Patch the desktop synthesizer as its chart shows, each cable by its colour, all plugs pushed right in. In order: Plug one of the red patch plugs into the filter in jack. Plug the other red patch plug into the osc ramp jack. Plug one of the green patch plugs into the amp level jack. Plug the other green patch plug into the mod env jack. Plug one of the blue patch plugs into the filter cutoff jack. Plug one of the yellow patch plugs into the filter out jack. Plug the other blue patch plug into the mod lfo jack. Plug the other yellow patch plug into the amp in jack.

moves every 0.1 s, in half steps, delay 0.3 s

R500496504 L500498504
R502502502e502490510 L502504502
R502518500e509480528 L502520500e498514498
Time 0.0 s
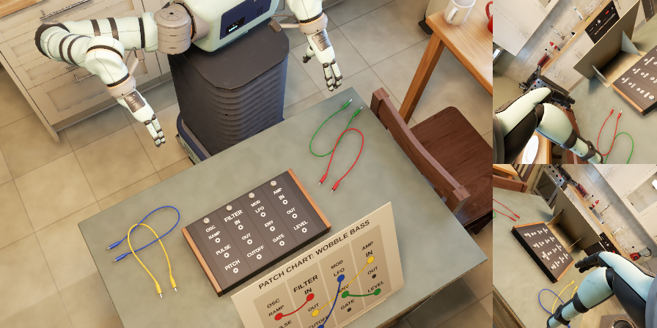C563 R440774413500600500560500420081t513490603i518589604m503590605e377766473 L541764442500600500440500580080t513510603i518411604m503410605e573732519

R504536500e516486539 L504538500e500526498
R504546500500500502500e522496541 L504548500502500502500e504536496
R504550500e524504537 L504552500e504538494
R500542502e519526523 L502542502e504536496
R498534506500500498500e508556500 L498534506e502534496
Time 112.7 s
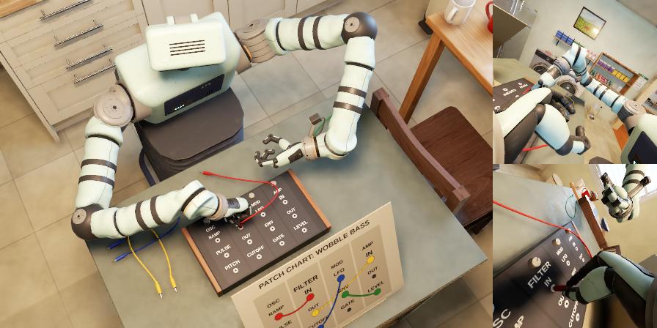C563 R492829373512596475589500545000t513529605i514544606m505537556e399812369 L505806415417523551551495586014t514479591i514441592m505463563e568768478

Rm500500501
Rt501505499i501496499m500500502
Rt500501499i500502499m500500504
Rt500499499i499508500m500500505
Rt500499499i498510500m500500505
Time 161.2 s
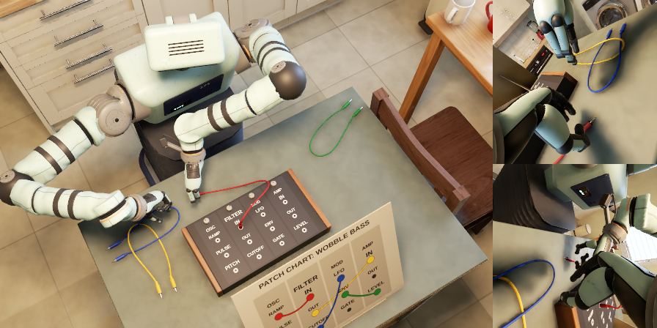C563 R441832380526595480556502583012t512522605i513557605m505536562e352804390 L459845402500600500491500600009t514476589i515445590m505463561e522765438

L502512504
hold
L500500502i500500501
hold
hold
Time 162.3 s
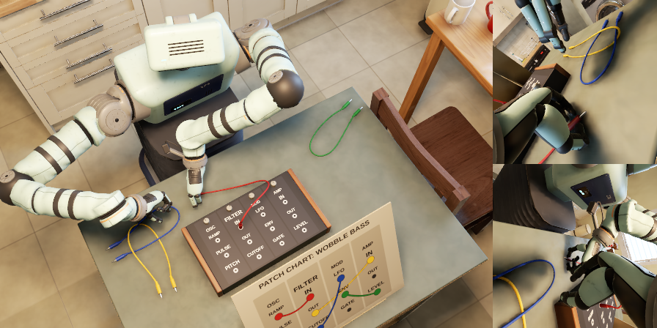C563 R441832380526595480556502583012t512522605i513557605m505536562e352804390 L460852401500600500491500600007t514474590i515446591m505463562e520769436

Lt500498500i500504501
Lt500498500i500504501
Lt500497500i500504501
Lt500500499i500501500
Lt501497498i501502498m500500498
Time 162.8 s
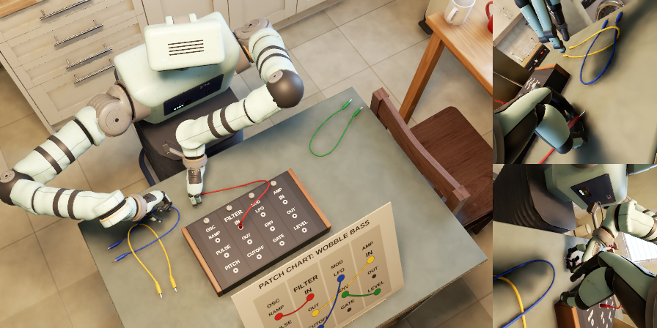C563 R441832380526595480556502583012t512522605i513557605m505536562e352804390 L460852401500600500491500600002t514472590i515451591m506463562e520769436

Lm500500497
Lt501496499i501503499
L500500504i500503500m500500497
Lm500500497
hold
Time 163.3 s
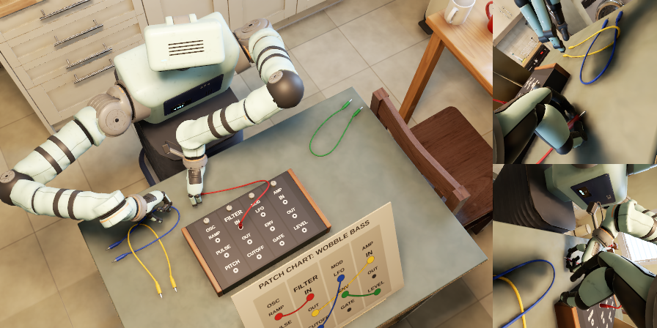C563 R441832380526595480556502583012t512522605i513557605m505536562e352804390 L460853401500600500491500600001t515472590i516453590m506463560e520769436

Lm500500497
L502498504t501495498i501505498
L502494504m500500498
L500486502t501494498i501506498m500500498
L500478502
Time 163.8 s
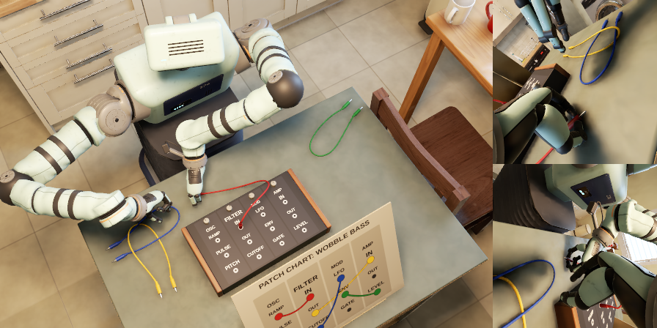C563 R441832380526595480556502583012t512522605i513557605m505536562e352804390 L460853401500600500491500600001t515471590i516453591m506463556e520769436

L500474504m500499498
L502474504
L502480502
hold
hold
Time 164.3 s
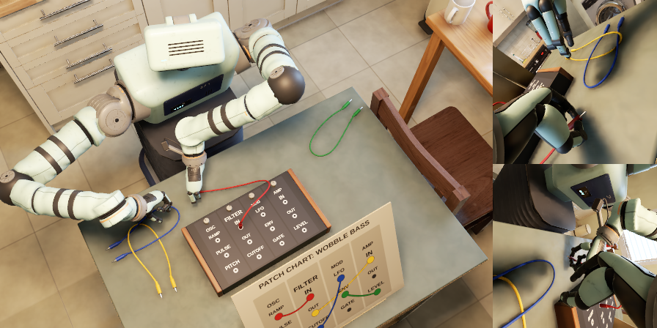C563 R441832380526595480556502583012t512522605i513557605m505536562e352804390 L460848402500600500491500600000t515471590i516453592m506463553e521767437

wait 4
L502498502
hold
L502496502
hold
R502494502 L502496504500502500500
R508478504504504500500 L502486504498506496500
R516460507510508500500 L502474502496510492500
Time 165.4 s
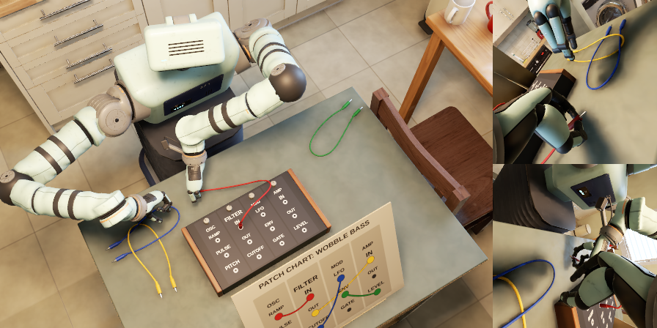C563 R441832380526595480556502583012t512522605i513557605m505536562e352804390 L460847401500600500491500600001t515471590i516453592m506462553e522766438

R534438511518514503500 L502464502493516486500
R551422516522518503500 L504456502489524481500
R565418521524520503500 L508456500489526479500
R573422523526522503500 L510460498489526477500
R579428524526522503500 L510462498489528477500
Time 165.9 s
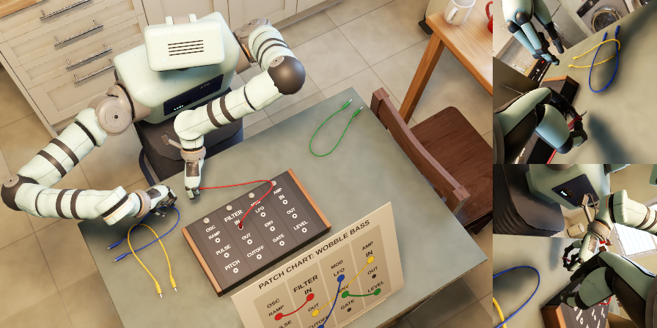C563 R446822381523597488562495578012t512522605i513557605m505536562e357803386 L461841401508600495502505600001t515471590i516453592m506462553e521762441

R583434522526522503500 L510464498489528479500
R587442520526520501500 L512464499489526479500
R587452518522518501500 L514466497487526477500
R570468511516514501500 L516468497487528477500
R548484506508510498500 L516468497489528477500
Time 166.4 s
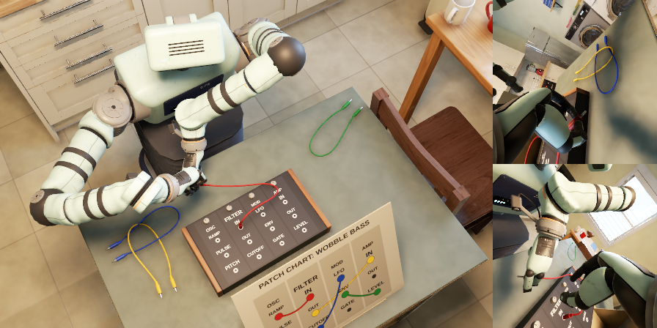C563 R467802387518598508577481561012t512522605i513557605m505536562e378799374 L464831400525595481529512595001t515471590i516453592m506462553e521753448

R524492503 L518468495489526479500
L518470495489526479500
R500498502500500498500 L518470495489528477500e529498517
L522470495489528477500e542510510
R502498502 L524472493487526477500e542508512
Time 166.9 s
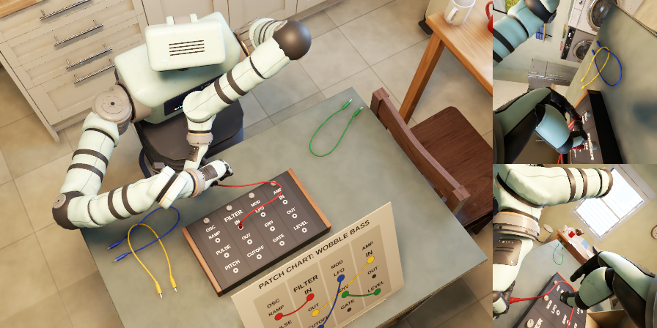C563 R481797389518597516582476552012t512522605i513557605m505536562e393796370 L469822397536585462555513582000t515471590i516453592m506462553e524747455

L524474491487526479500e533502517
L524476493489526479500
L524476491489528477500
L527476489489528477500
L529480489489526479500
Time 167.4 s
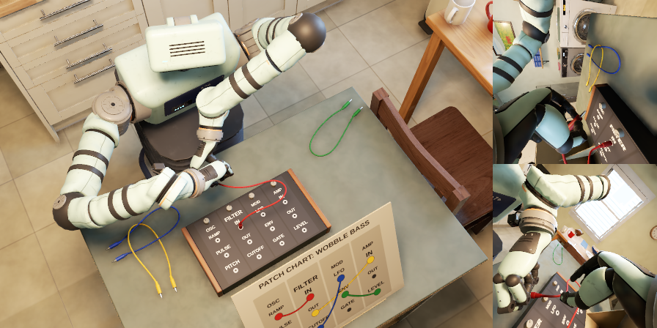C563 R481797389518597517582476552012t512522605i513557605m505536562e393797370 L475815394540571443577507563000t515471590i516453592m506462553e532747460

L529484487489526479500
L529488483489524479500
L525494485491518486500
L517498489494512490500
L510500494
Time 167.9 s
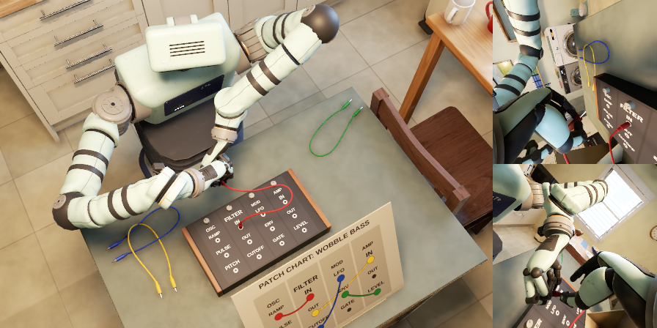C563 R481797389519597516582476552012t512522605i513557605m505536562e393797370 L482810389537556426591495541000t515471590i516453592m506462553e541747466

hold
hold
hold
hold
L500496502498502500500
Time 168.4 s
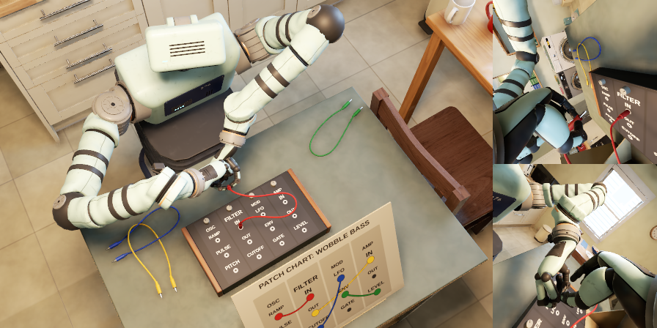C563 R481797389518597516582476552012t512522605i513557605m505536562e393797370 L485810387534551421593490535000t515471590i516453592m506462553e544749467

R502496504 L498496502
L498496502500500500500
hold
hold
hold
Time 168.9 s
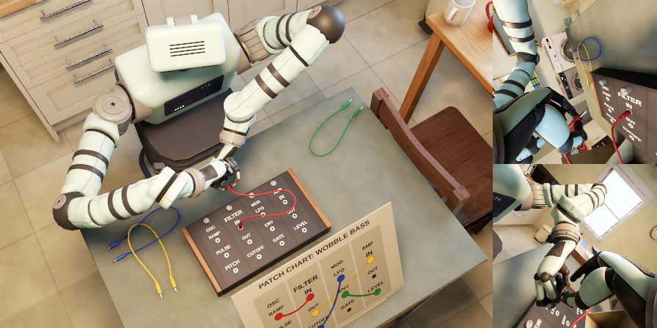C563 R481797389518597516582476552012t512522605i513557605m505536562e393796370 L485810387534551421594491534000t515471590i516453592m506462553e544749467

hold
hold
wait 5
R504502498502500502500 Li501506496
R510510494504498504500
R514516491504496504500
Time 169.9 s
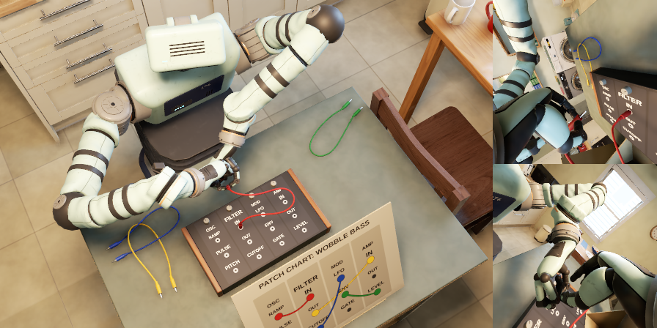C563 R481797389518597516582476552012t512522605i513557605m505536562e393796370 L485809387534551421594490534000t515471590i516453592m506462553e544749467

R517518489504498506500
R514516491504498504500
R510512494
R506506496
R502502498
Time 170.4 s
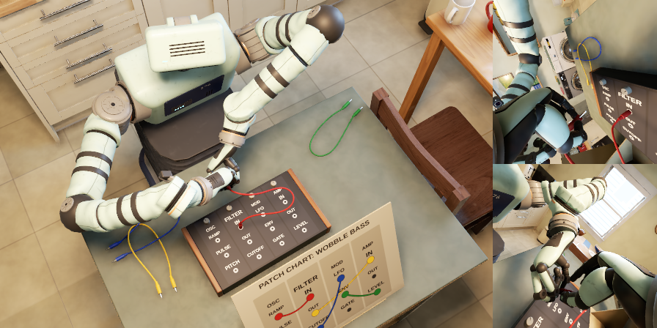C563 R484801386514597521582477553012t512522605i513557605m505536562e397798369 L485809386534551421594490534000t515471590i516454591m506462553e544749467

R502500502
hold
R500498502
hold
hold
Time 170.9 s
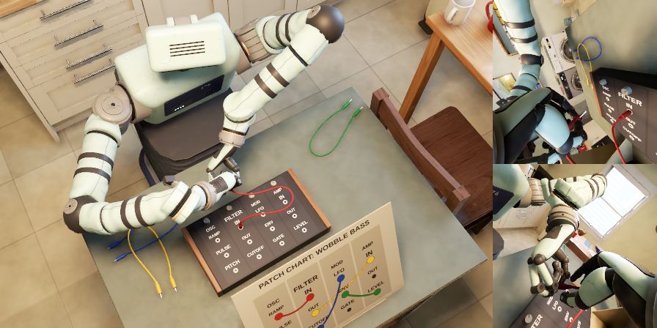C563 R486803385514597521582477553012t512522605i513557605m505536562e398800369 L485809387534551421594490534000t515471590i516454591m506462553e544749467

hold
R500496504t500505500i500496500
hold
Rt500505500i500496500
Rt500505500i500496500
Rt500505500i500496500
Rt500505500i500496500
Rt500505500i500495500
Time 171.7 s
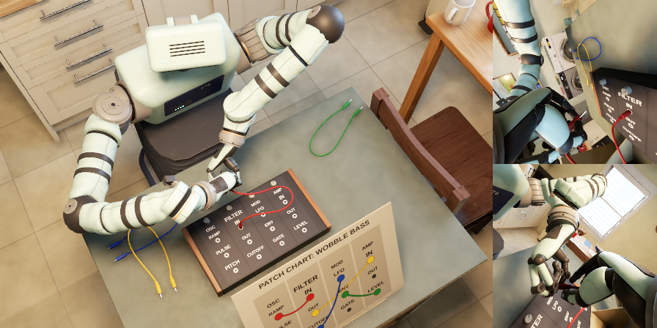C563 R486803385514597521582477553006t512526605i513554605m505536562e398800369 L485809387534551421594490534000t515471590i516454591m506462553e544749467

Rt500500499
Rt500499500i501495500
Rt501504499i501497499
Rt501510497i501494497m500500498
Rm500500497
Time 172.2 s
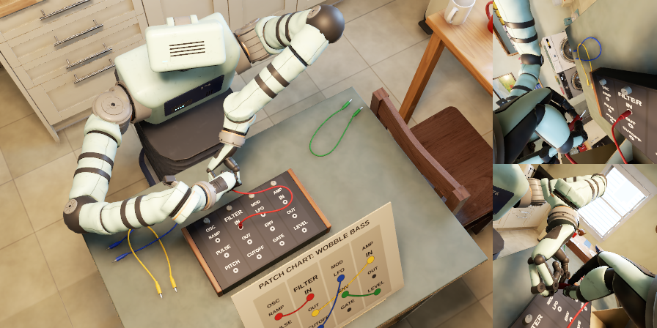C563 R486803385514597521582477553000t512531605i513548606m505536562e398800369 L485809387534551421594490534001t515471590i516454591m506462553e544749467

Ri501493498
Rt501508498i501493498m500500497
Rm500500497
hold
Rm500500497
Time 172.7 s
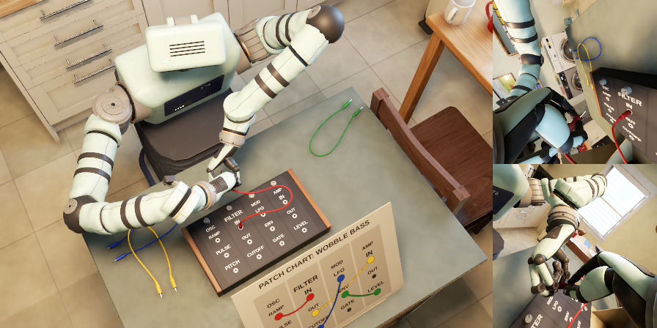C563 R486803385514597521582477553000t513533604i513548605m506536560e398800369 L485809387534551421594490534001t515471591i516454591m506462553e544749467

Lt499494497
hold
Rm500501498
hold
hold
hold
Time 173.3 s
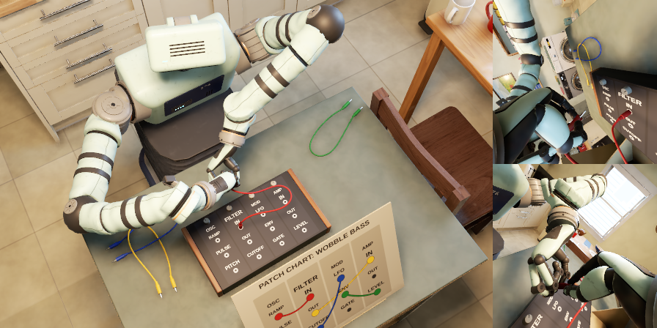C563 R486803385514597521582477553000t513533605i513547605m506537555e398800369 L485809387534551421594490534001t515471590i516454591m506462553e544749467

Lt500497499i501503499
Lt501500500i500501500
Lt500501500i500499500
Lt500501500i500498500
Lt500502499i500498499
Lt499503500i499497500
Lt499509501i499490500m500501504
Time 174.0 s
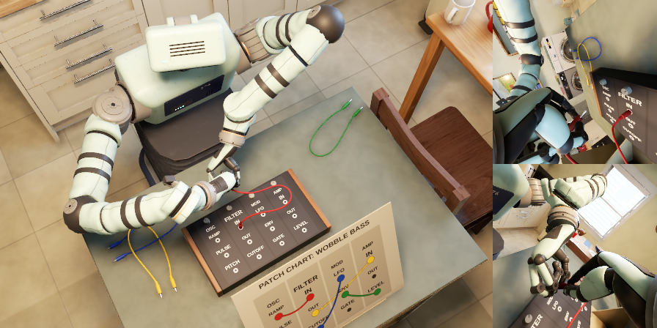C563 R486803385514597521582477553000t513533605i513547606m506538554e398800369 L485809387534551421594490534003t515473591i516453591m506462553e544749467

Lt499507500i499490500m500500505
Lt499504500i499493500m500500506
Lm500500505
Lm500501504
Lm500501503
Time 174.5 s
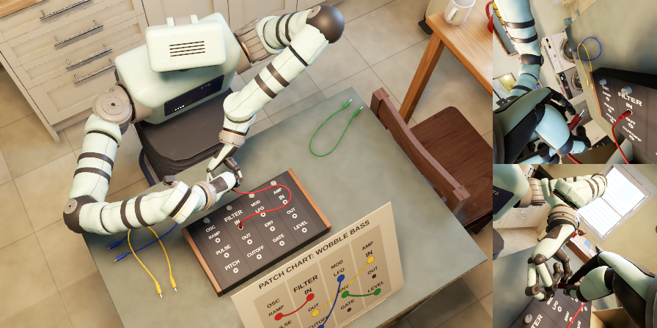C563 R486803385514597521582477553000t513533605i513547606m506538554e398800369 L485809387534551421594490534015t514480591i515443591m506463557e544749467

hold
hold
L498494510
L493490516
L487486521
R498496502498500500500 L481490523502502502500
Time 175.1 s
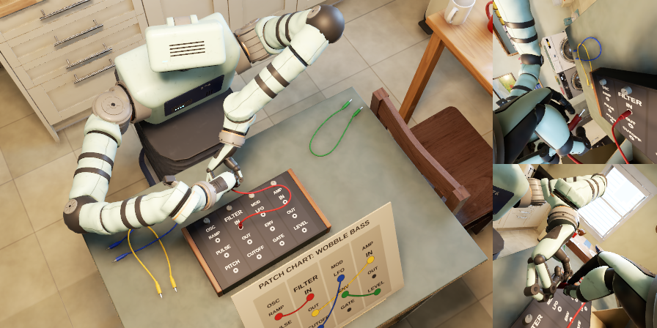C563 R486803385514597521582477553000t513533605i513547606m506538554e398800369 L485809387534551421594490534015t514480591i514442591m506464562e544749467

R494498494494500498500 L466512504504506504500
R491502486488502495500 L453538484506508504500
R485510471478502493500 L445556468508510504500
R480512461470502489500 L444562461508512506500
R476514459467504487500 L453552468508510506500
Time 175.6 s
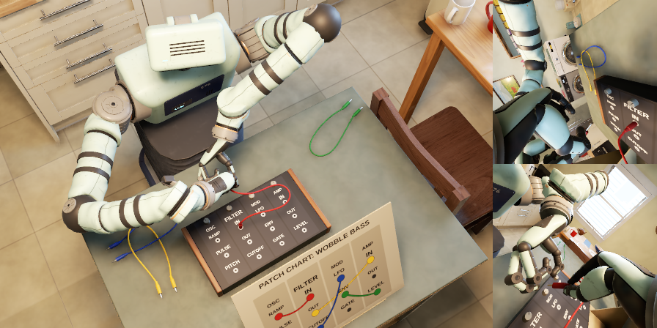C563 R485803384515597518582478553000t513533605i513547606m506538554e398800369 L478810389531553421595491531015t514480591i514442591m506464562e542748467

R476516461464504488500e464510506 L467534481504508504500
R480520463464502488500e462514508 L484514493
R481528467466502489500t501507498i501494498 L498502500500502502500
R483540471468502489500t501505499i501496499m500500501 L502498502
R487548475472502491500m500499502
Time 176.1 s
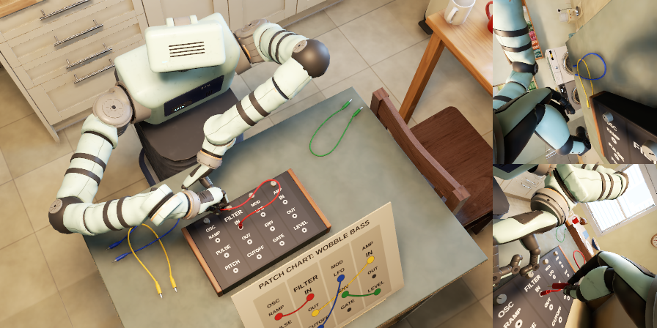C563 R479808372526596489581485557000t512533605i513547605m506538554e389802370 L466824381522559423597493523015t514480591i514442591m506464562e535758450

R493548486482502493500
R496544496490502496500i501494498m500500502
R498530500
R500516502
R502506504
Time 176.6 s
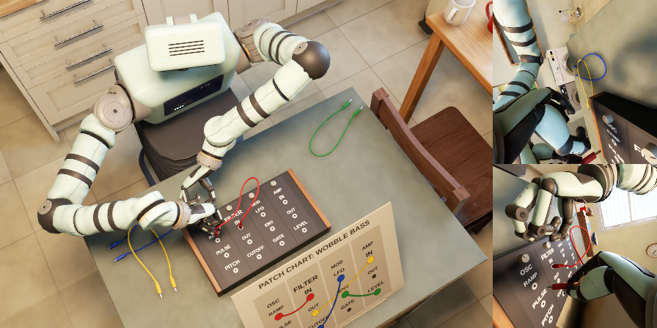C563 R476820364534588466581491558000t512533605i514548606m506537556e379810373 L466825381522560423597494523015t514480591i514442591m506464562e536759449

hold
hold
hold
hold
hold
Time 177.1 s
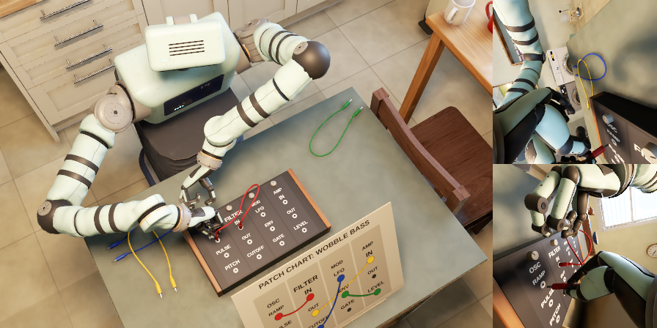C563 R476824364534587465581491558000t512533605i514548606m506537557e377813374 L466824381522560423597494523015t514480591i514442591m506464562e536759449

hold
hold
hold
hold
hold
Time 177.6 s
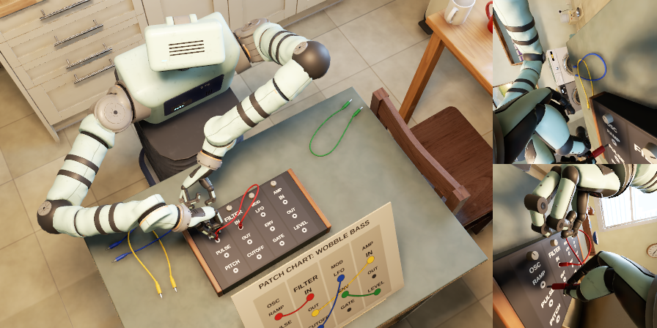C563 R476824364534588465581491558000t512533605i514547606m506537557e377813374 L466824381522560423597494523015t514480591i514442591m506464562e536759449

hold
hold
hold
hold
hold
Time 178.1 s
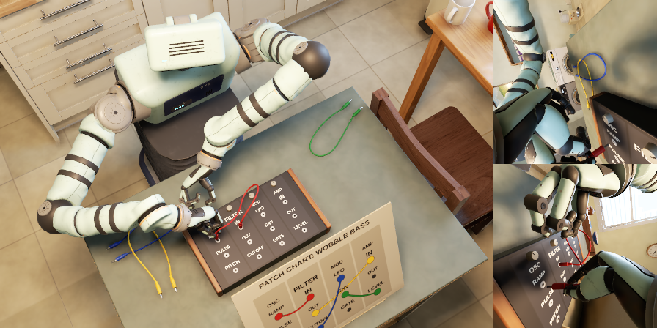C563 R476824364534588465581491558000t512533605i514547606m506537557e377813374 L466824381522560423597494523015t514480591i514442591m506464562e536759449

hold
hold
hold
hold
hold
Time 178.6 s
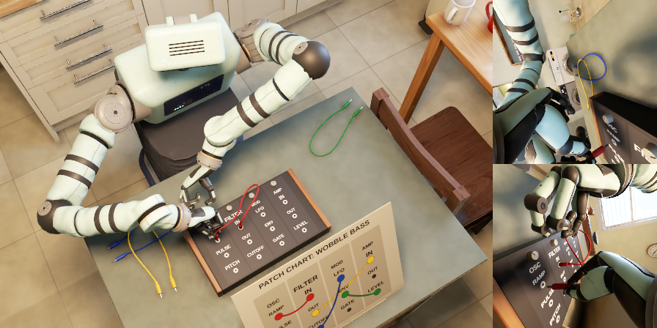C563 R476824364534588465581491558000t512533605i514547606m506537557e377813374 L466824381522560423597494523015t514480591i514442591m506464562e536759449

hold
hold
hold
hold
hold
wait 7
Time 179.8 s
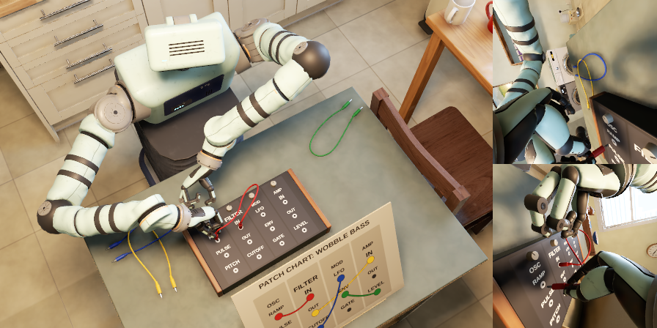C563 R476824364534588465581491558000t512532605i514547606m506537557e377813374 L466824381522560423597494523015t514480591i514442591m506464562e536759449

hold
hold
hold
hold
hold
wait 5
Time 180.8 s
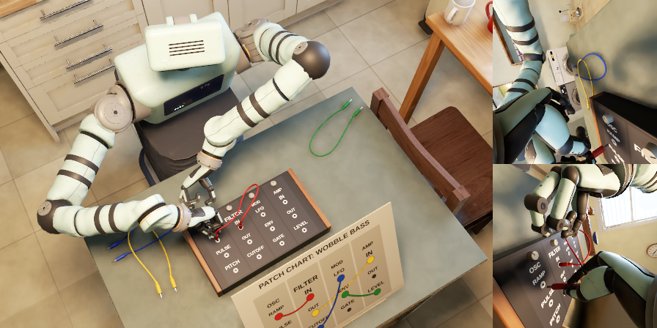C563 R476824364534588465581491558000t512532605i514547606m506537557e377813374 L466824381522560423597494523015t514480591i514442591m506464562e536759449

hold
hold
hold
hold
hold
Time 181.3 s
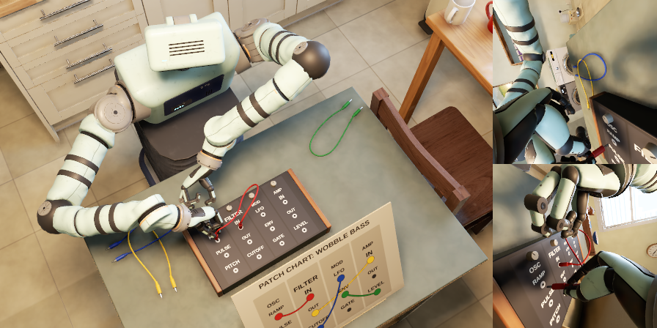C563 R476824364534588465581491558000t512532605i514547606m506537557e377813374 L466824381522560423597494523015t514480591i514442591m506464562e536759449

hold
hold
hold
hold
hold
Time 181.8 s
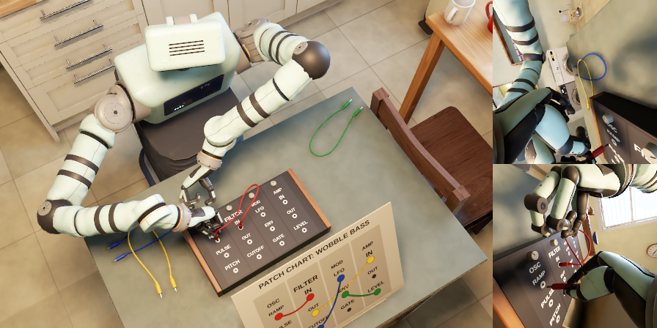C563 R476824364534588465581491558000t512532605i514547606m506537557e377813374 L466824381522560423597494523015t514480591i514442591m506464562e536759449

R500500504502500500500
R500502504504500498500
R500504502506500496500
R500506502506500496500
R502506502504500498500
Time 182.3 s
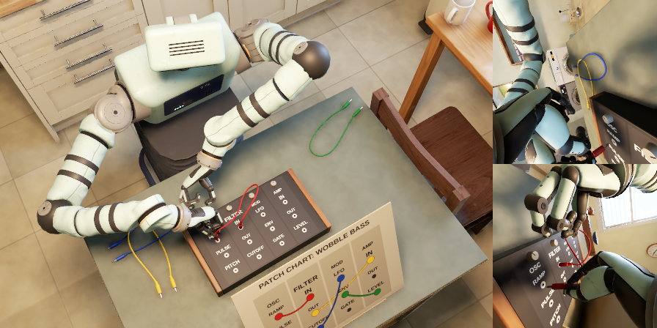C563 R476825364534588466581491558000t512532605i514547606m506537557e377813374 L466824381522560423597494523015t514480591i514442591m506464562e536759449

R502506504
hold
R500500504
hold
hold
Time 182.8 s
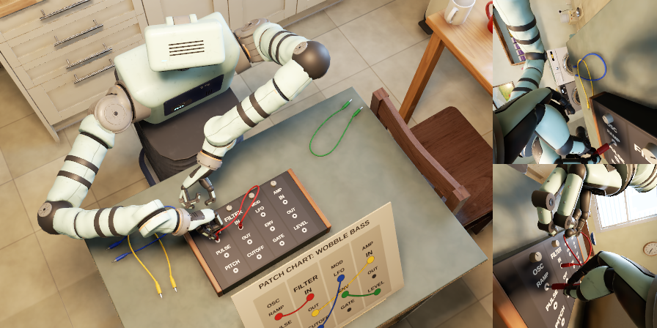C563 R476827364536588470581487557000t512532605i514547606m506537557e376816374 L466825381522560423597494523015t514480591i514442591m506464562e536759449

hold
hold
R502500502
R502502502
R500504502
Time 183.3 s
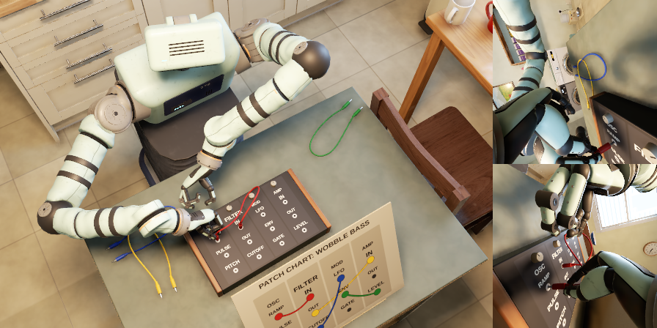C563 R476827364536588470581487557000t512532605i514547606m506537557e376816375 L466824381522560423597494523015t514480591i514442591m506464562e536759449

R500506502
R502510502
R502512502t502506498
R500510500t502507498i500493498
R500510500t503508498m500500499
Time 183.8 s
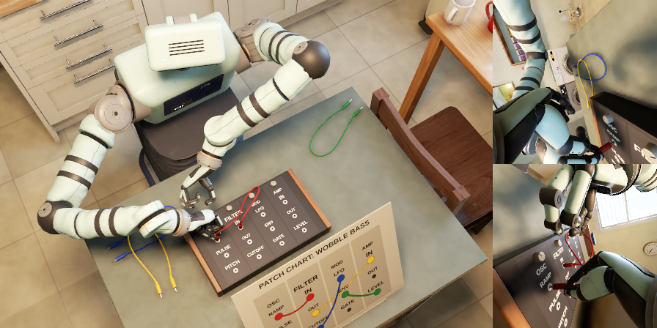C563 R476829364536588470581486557000t511533605i514547606m506537557e376817375 L466824381522559423597494523015t514480591i514442591m506464562e536759449

R502512502i501491497
R502510502t503507498m500500498
Rt503507498
hold
hold
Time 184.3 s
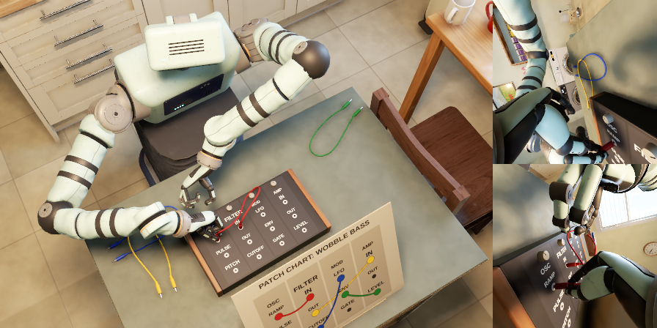C563 R476831364536588470581486557000t510534604i513548606m506537556e376818375 L466824381522559423597494523015t514480591i514442591m506464562e536759449

hold
R500506500
R500506498
hold
R502508500
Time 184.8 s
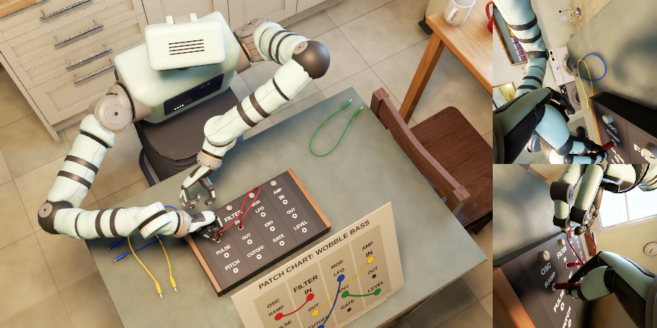C563 R476831364536588470581486557000t509534604i513548606m506537555e376818375 L466824381522559423597494523015t514480591i514442591m506464562e536759449

hold
R500508500
hold
hold
hold
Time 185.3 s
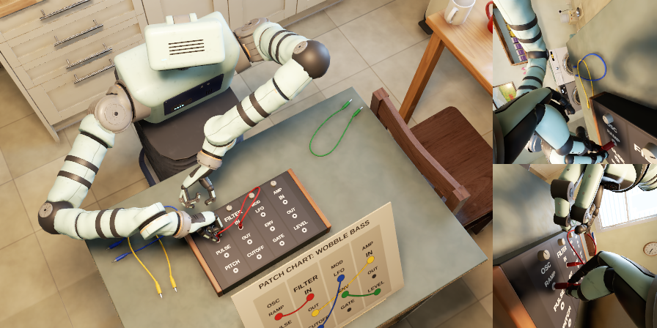C563 R476831364536588470581486557000t509534604i513548606m506537555e376818375 L466824381522559423597494523015t514480591i514442591m506464562e536759449

R500506500
R500508500
R500510500
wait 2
R502504500
hold
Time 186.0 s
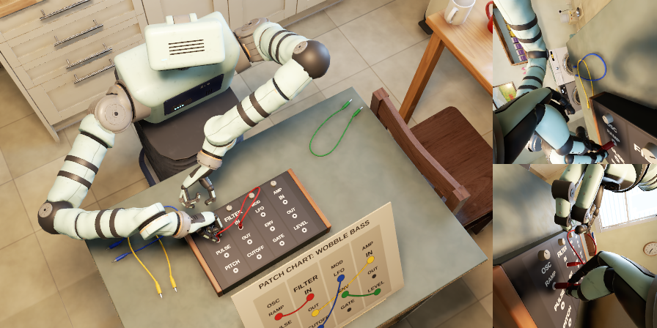C563 R476831364536588470581486557000t509534604i513548606m506537555e375818375 L466824381522559423597494523015t514480591i514442591m506464562e536759449

Rm500500499 L500496504500498500500t500498499i500502500
R502498502500500500500t504502499i501495498m500500501 L506492506500494504500t500497499
R502494504t503494500i500503499m500501503 L514486509502488508500t500498500
R502494504t503489500i500508500m500500505 L521478513503480514500t500497499i500503499
Rt502489500i499509500 L527470519505472518500t500500501i500500501
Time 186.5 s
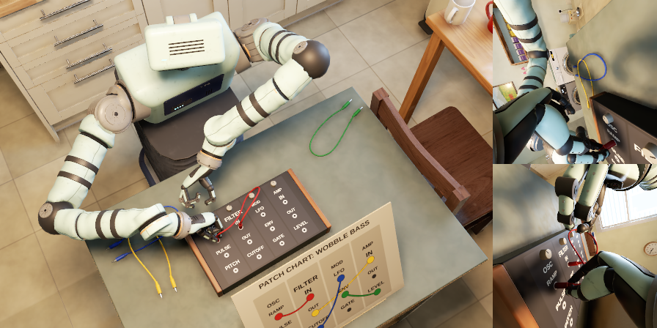C563 R476832364536588470581486557000t510534604i513548606m506537555e376819375 L466824381522559423597494523015t514480591i514442591m506464562e535758449

L531466521505468518500i500499500
R500496504i499502500m499500502 L531466523505468520500t500501500
R496492506t500499500 L531468521505468520500
R489486512 L533468519505468520500
R483476517m500500501 L533468519505468520500
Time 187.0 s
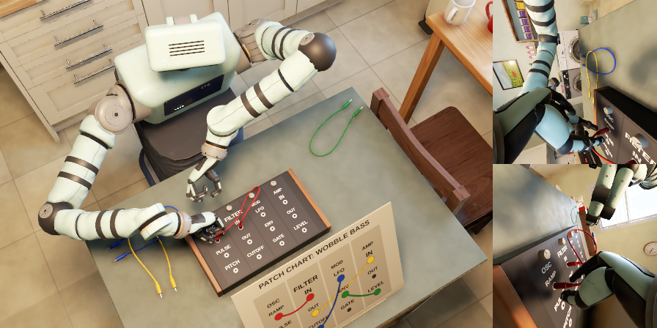C563 R476831364536588470581486557011t513523604i513556605m506537559e376818375 L472819385529566430590506543011t514478591i514444592m506464562e540756454

R481466519 L531468521505468520500
R491452516504506500500 L531466521505468520500
R506444506508512502500m500500501 L533466521505468520500
R524442497514520503500 L533468521505468520500
R538444490518528503500 L533468519505468518500
